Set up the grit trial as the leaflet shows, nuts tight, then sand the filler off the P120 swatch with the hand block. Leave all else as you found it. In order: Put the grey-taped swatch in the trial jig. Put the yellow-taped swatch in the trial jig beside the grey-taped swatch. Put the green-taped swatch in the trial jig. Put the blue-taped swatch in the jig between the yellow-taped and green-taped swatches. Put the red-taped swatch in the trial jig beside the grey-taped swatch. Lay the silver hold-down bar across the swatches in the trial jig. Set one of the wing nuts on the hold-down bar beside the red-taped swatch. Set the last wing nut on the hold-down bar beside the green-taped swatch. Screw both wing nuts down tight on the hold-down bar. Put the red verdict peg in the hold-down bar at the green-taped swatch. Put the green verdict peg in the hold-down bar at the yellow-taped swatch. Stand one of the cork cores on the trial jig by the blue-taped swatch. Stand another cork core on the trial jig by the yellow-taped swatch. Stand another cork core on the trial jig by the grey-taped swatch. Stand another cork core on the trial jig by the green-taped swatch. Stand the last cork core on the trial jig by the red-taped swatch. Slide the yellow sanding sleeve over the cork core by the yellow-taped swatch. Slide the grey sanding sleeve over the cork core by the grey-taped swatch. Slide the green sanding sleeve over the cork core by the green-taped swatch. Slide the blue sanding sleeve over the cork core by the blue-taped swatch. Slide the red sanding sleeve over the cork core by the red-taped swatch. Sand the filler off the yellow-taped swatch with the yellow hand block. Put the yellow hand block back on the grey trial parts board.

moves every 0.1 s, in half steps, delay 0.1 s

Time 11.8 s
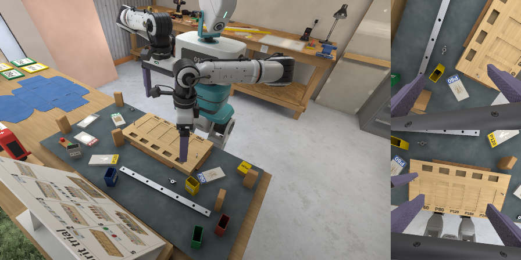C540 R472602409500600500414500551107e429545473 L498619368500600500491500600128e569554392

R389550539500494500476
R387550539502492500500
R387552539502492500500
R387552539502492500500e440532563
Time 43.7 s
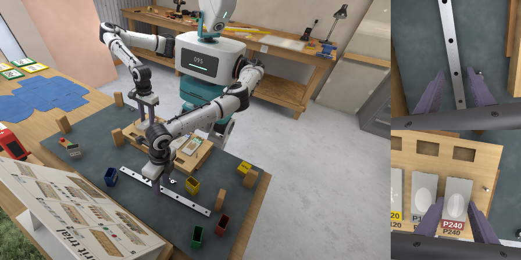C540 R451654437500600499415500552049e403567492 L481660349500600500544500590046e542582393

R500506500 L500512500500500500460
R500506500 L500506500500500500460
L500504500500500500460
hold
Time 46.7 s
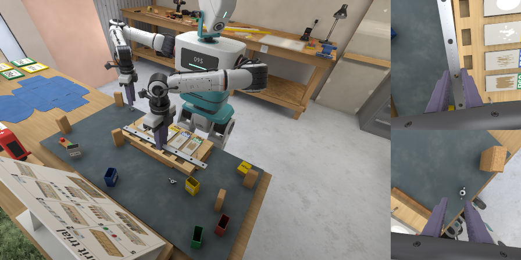C540 R422648473501600499508501600035e396574544 L477638389500600499549501587022e551561393

R491514511502508502500 L487528611502506500500e477490511
L489530595e473498511
L492532566e477506507
L496528536
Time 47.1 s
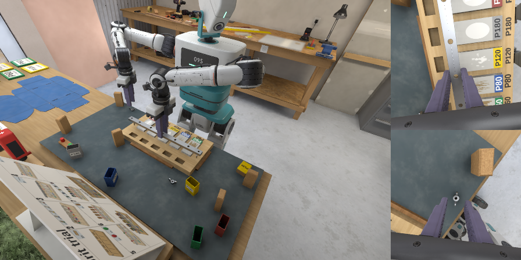C540 R421650474500600500512500599035e396575545 L474645409500600499551501586022e546560395

L498516516
R500500500
L500498500500502500500
hold
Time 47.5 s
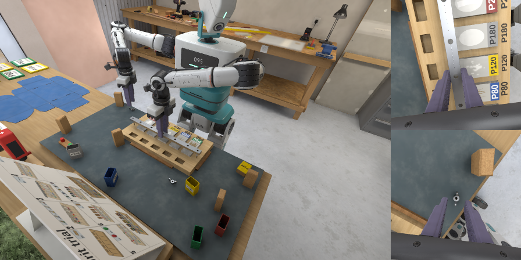C540 R421650474500600500512500599035e396575545 L474647411500600500552500586022e545561395

hold
R500526500500498500500 L498500500
R500550500500496500500 L498502500
R500550502 L498504500
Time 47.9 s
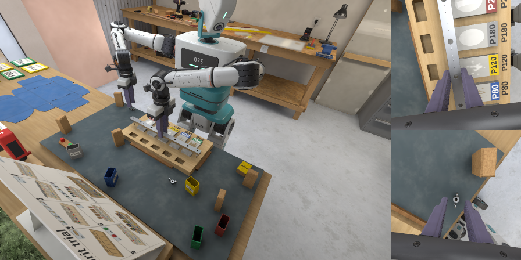C540 R421655474500600500510500599035e396576544 L474647411500600500552500586022e545561395

R500538500 L500504500
R500526500 L502504500
R500516500500500500465
R500508500 L500502500
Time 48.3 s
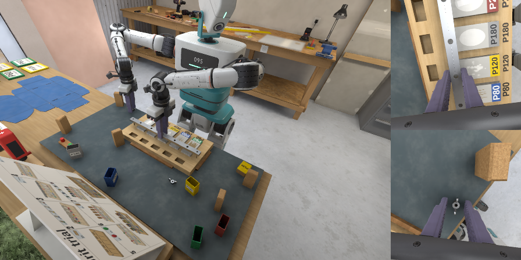C540 R421662474500600500510500599035e395578543 L474648411500600500552500586022e545561395

L500504500
L500504500
R500500500 L500502500
hold
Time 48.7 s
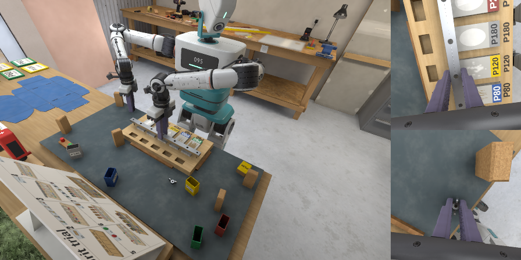C540 R421662474500600500510500599014e395578543 L474649411500600500552500585022e545562395

L500500500
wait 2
L500504500
L500510500
L500512500
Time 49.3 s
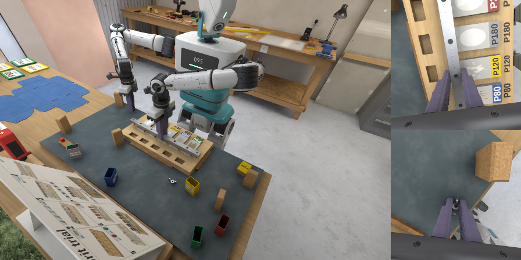C540 R421662474500600500510500599014e395578543 L474650411500600500552500585022e545563395

L500510500
L500508500
L500506500
hold
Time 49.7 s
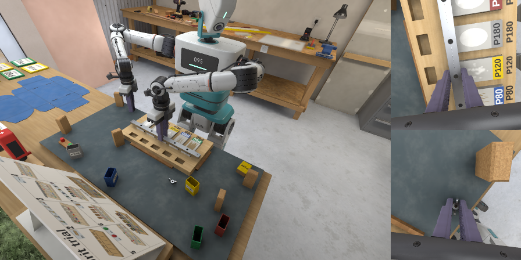C540 R421662474500600500510500599014e395578543 L474653411500600500552500585022e544564394

L500502500500500500512
hold
hold
hold
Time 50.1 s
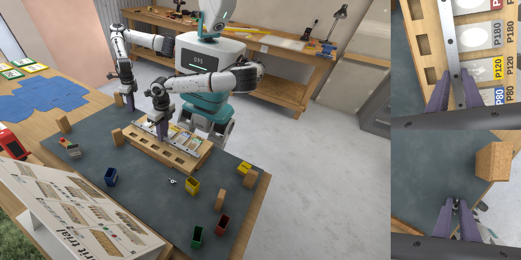C540 R421662474500600500510500599014e395578543 L474653411500600500552500585034e544564394

R500496498 L500496500
R503478492 L500476498
R506458481 L503454490500496500500
R518448452500498500500 L513442461500472500500e526466501
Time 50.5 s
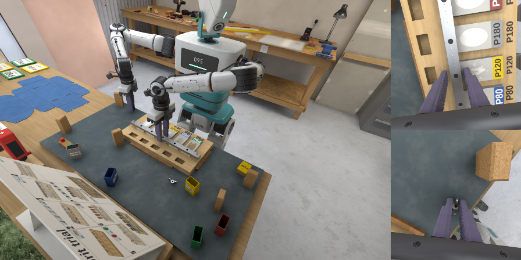C540 R421659473500600500510500599014e395576541 L474650410500600500552500586034e546562395

R527446421500494500500 L522444428500444500524
R536454399500492500500 L529466409500424500500
R539464392500492500500 L529490407500416500500e533494492
R539472392500494500500 L528504413500412500500e523500493
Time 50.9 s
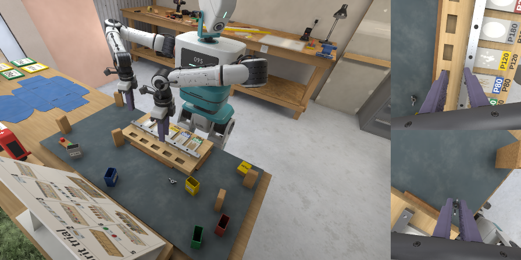C540 R427648455499600501506499600014e396567518 L479641395500600500510500600034e553558393

R536480399498494500500 L526510416500410500500e517504494
R527498425 L526514416500410500500e513508493
R516512451 L526514414500412500500e509510493
R505512476 L529518411500414500500e505514493
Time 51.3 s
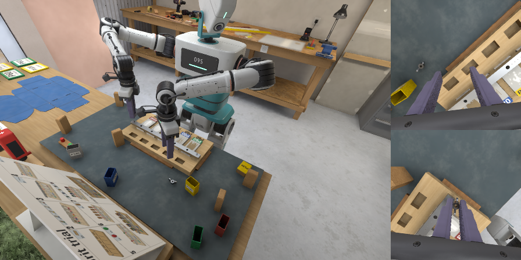C540 R434646437499600501502499600014e400564500 L485643376500600500445500584058e557559392

L529522411500420500500e499518494
L522528428498442500500e495524493
L513532455498466500500e495526493
L507522479498486500500e496516496
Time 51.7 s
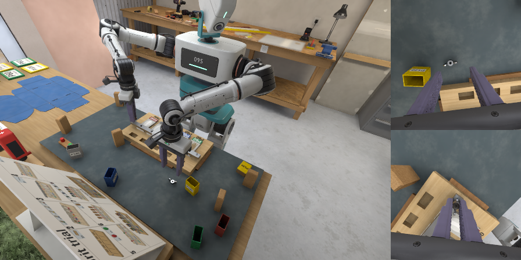C540 R434647435499600500502500600014e400564500 L490648360500600500411500546058e556565390

Le498500500
hold
L500498500500500500500
L500500500
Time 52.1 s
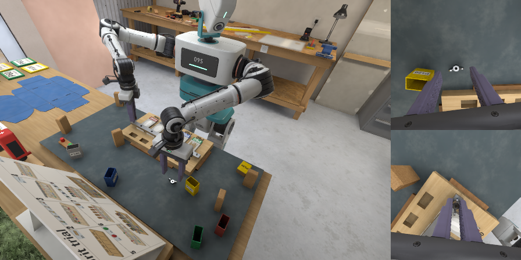C540 R434647435499600500502500600014e400564500 L491650358500600500409500542058e556565390

L498504500
R500502502500498498500 L498526500
R500504502 L500546500500498500500
R500506500 L500550500
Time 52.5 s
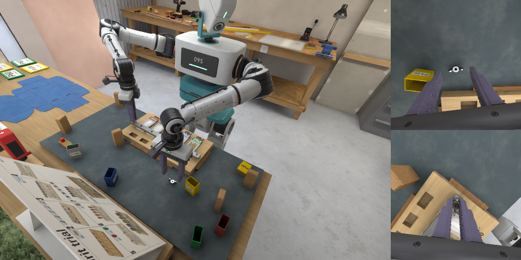C540 R434647435500600500502500600014e400565500 L491654358500600500409500542058e555568390

R500506500 L500538500
R500506500 L500526500
R500506500 L500516500500500500460
R500506500 L500510502500500500460
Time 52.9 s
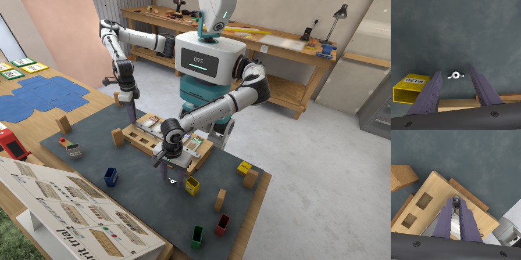C540 R434648435500600500502500600014e400565500 L491661358500600500409500541058e555571389

R500504500 L500504500500500500460
R500502500
L500500500500500500460
L500500500500500500490
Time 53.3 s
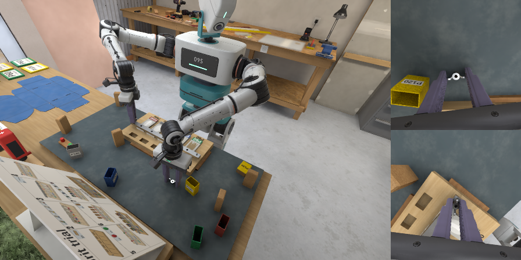C540 R434649435500600500502500600014e400565500 L491662358500600500409500541037e554571389

L500500500500500500490
L500500500500500500490
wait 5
R500502500500500500513
hold
hold
hold
hold
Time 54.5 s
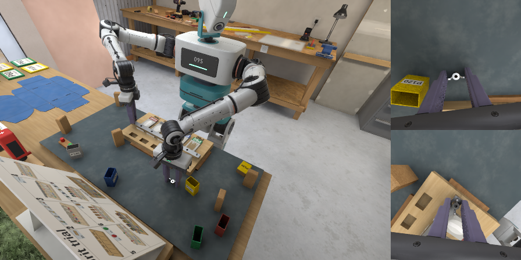C540 R434649435500600500502500600027e400566500 L491662358500600500409500541036e555571389

hold
R500488500 L500488502
R500470500 L502466504
R500462500500486500500 L514444516500502500500e526460503
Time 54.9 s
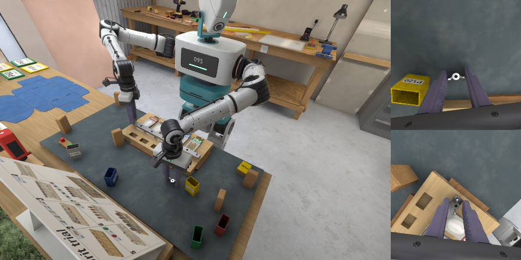C540 R434646435500600500502500600027e400565500 L491659358500600500409500541036e555570389

R500470500500460500500 L532432538500504500500e550440506
R500480500500436500500 L551436560500508500500e572438506
R500488500500420500500 L565454578502510498500e581446510
R500494500500414500500 L570472587502510498500
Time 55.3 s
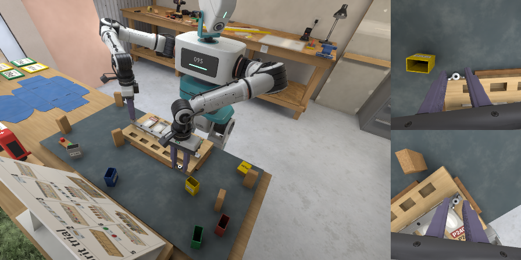C540 R434641435500600500459500591027e400564501 L501646370499600499411500546036e570557391

R500496500500412500500 L570486587502508498500
R500496500500412500500 L558500573502506498500
R500496500500412500500e500504498 L541514549502504498500e540514499
R498498500500410502500 L521518527e521524492
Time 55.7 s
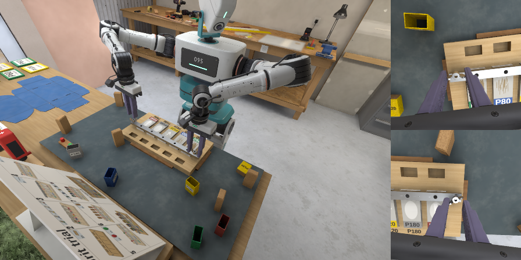C540 R434640435500600500412500547027e399566501 L513645385500600499414500550036e584555392

R500498498500410502500
R500496500502412500500 L502502502
R500496500502412500500
R500496500500412500500e500502500
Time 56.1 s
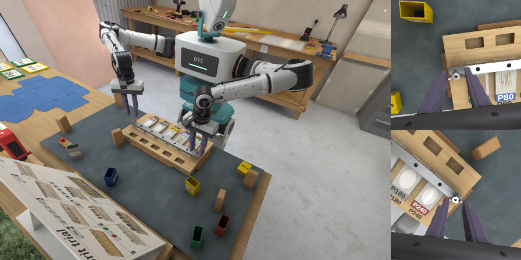C540 R434640435500600501402500482027e399568501 L514647386500600500414500550036e585556392

R500498500500412500500
R500496500500410500500 L500500500
R500498500500410500500
R500500500500412500500e498504504
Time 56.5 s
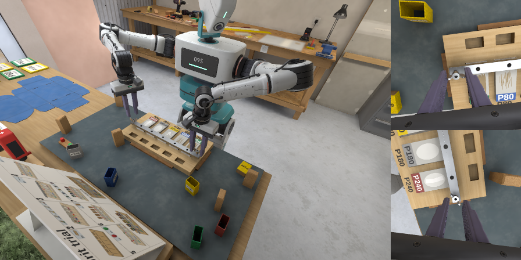C540 R434639435499600500434500424027e399569501 L514647386500600500414500550036e585556392

R500502500500412500500
R500502500500412500500
R500502500500412500500
R500504500500410500500e498506502
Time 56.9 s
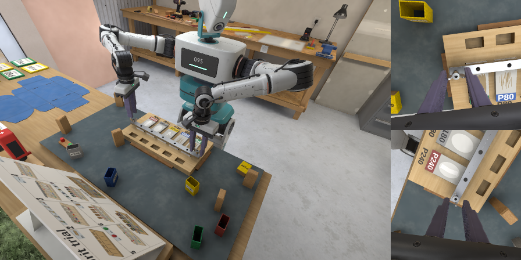C540 R434639435500600500495500400027e398571501 L514647386500600500414500550036e585557392

R500504498500410500500
R500504498500412500500
R500504500500412500500e498508502
R500504500500412500500
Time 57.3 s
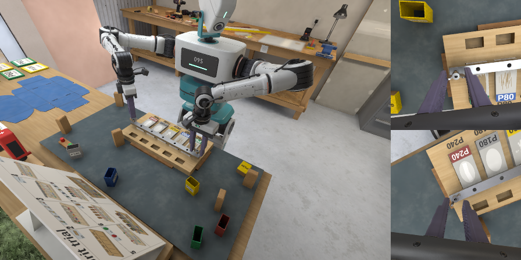C540 R434640435500600500558500419027e398572501 L514647386500600500414500550036e585556392

R502504500500412500500e498504504 L500500500
R502504500500412500500
R500504500500414500500
R500508500500426500517
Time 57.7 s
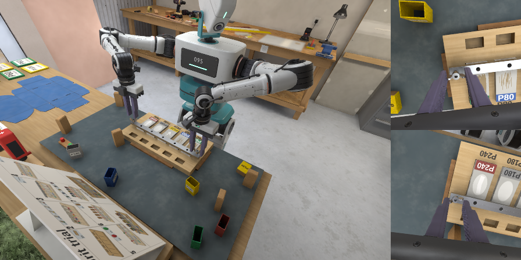C540 R435641435500600500596500471027e398574500 L514647386500600500414500550036e585557392

R498512500500446500500e498504504
R500508500500468498500
hold
R500502500500498500500
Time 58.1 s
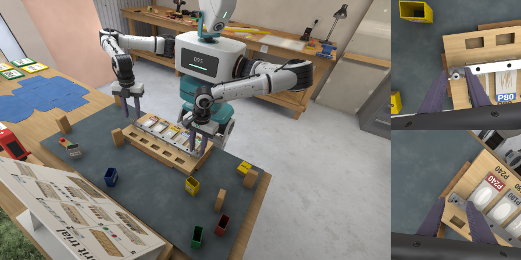C540 R435643435501600500600499498044e398575501 L514647386500600500414500550036e585556392

hold
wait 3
L500502500
L502506498502500498500
L502506498
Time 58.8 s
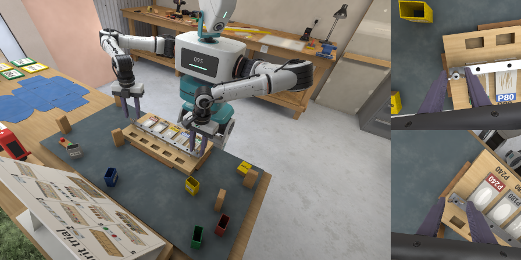C540 R435643435500600500600500498044e398575501 L514647386501600501414500550036e585557391

L500506500
L500506500
L500506500
L500504500
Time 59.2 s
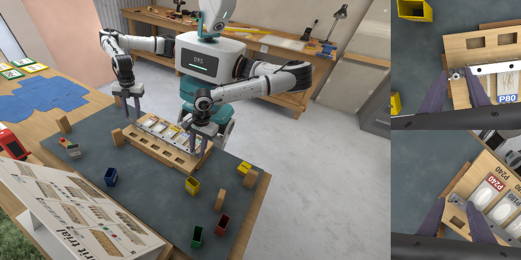C540 R435643435500600500600500498044e398575501 L514649386501600501414500550036e584558391

L500504500
hold
hold
L500502500500500500514
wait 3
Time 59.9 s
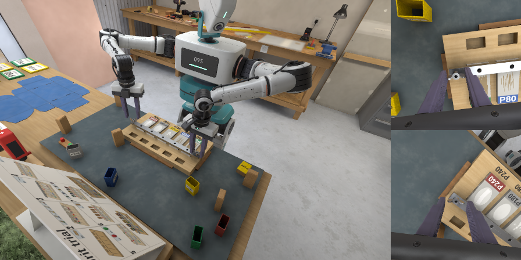C540 R435643435500600500600500498044e398575501 L514649386501600501414500550036e584558391

hold
hold
L500492500
L500480500
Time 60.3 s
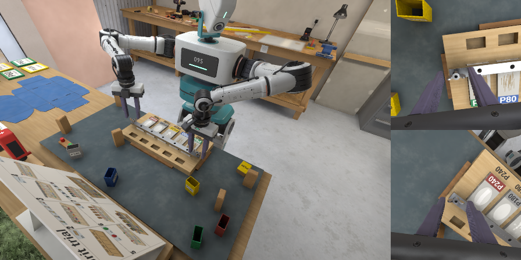C540 R435643435500600500600500498044e398575501 L514649386501600501414500550050e584558391

L500464500
L500450500500502500500
L500464500500502500493
L500498502500502502500
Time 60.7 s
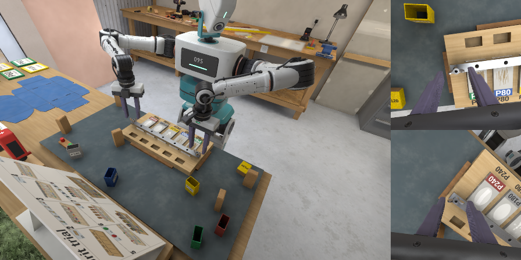C540 R435643435500600500600500498044e398575501 L514640386501600501414500551050e586555392

L502520502e498500500
Le496500500
hold
hold
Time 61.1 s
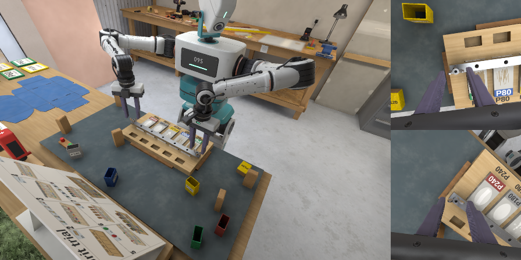C540 R435643435500600500600500498044e398575501 L514643387500600501414500552043e586555392

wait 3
R500508502 L500510498498500500500
R500518502500502500500 L500520498498498500500
R500522502 L500524500
R500520500 L498520500
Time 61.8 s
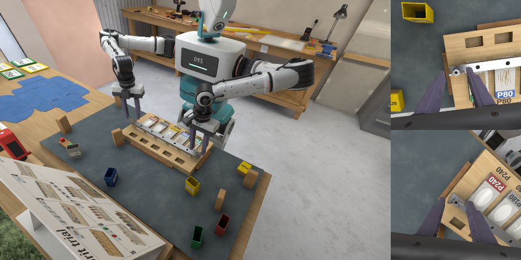C540 R435645435500600500600500497044e398576501 L514646386500600500414500551043e586557392

R500514500 L498514500
R500510500500500500460 L500510500500500500460
R502508500500500500460 L500508500500500500460
R500506500500500500460 L500504500500500500460
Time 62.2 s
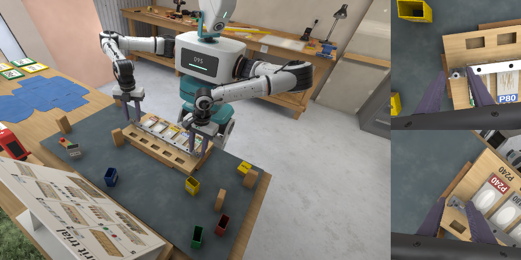C540 R434648435500600500600500497044e398577501 L514649386500600500414500551043e585558391

R500502500 L500502500
R500500500500500500463 L500500500500500500463
hold
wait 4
R500500500500548500500 L500500500500540500500
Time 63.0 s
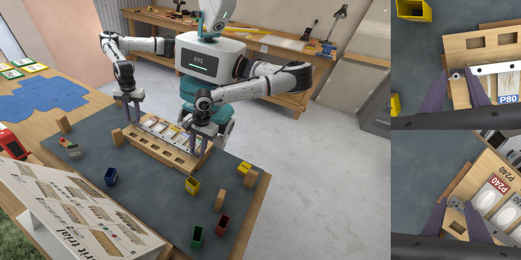C540 R435649435500600500600500497037e398578500 L514649386500600500414500551036e585558391

R500500500500598500500e500494500 L500500500500582500500e502506498
R500500500500616500500 L500500500500596500500
R500500500500616500500 L500500500500596500500
R500500500500616500500e502492498 L500500498500598500500e506510497
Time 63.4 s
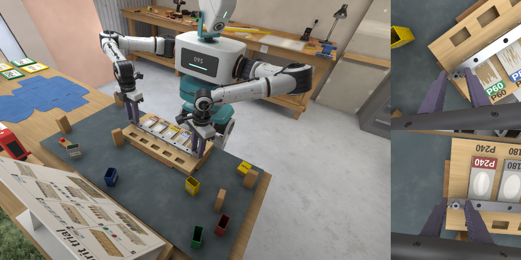C540 R435649435500600500568500427037e398577501 L514649386500600500463500593036e586560390

R500500500500618500500 L500500498500598500500
R500500502500618500500 L500500498500596500500
R498500502502618500500e502494500 L500500498500596502500e506510499
R500500502502616500500 L500500498500598502500
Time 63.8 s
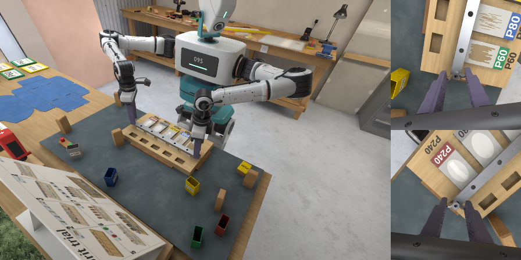C540 R435649435500600500487500401037e398576500 L514649387500600500535500594036e587562390

R500500502500616500500 L500500498500598500500
R500500502502618500500e502492500 L500500498498596500500e500504498
R500500502502618500500 L500500496498596500500
R500500502502616500500 L500500496500598500500
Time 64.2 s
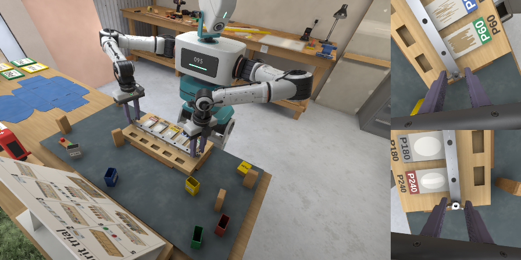C540 R435649435500600500415500447037e398574500 L514649387500600500588500547036e587564389

R500500502502616500500e500492500 L500500496500598502500e504510498
R500500502500618500500 L500500496498596502500
R500500502500618500500 L498500496498596502500
R500500502500616498500e502492500 L498500496500598502500e500508498
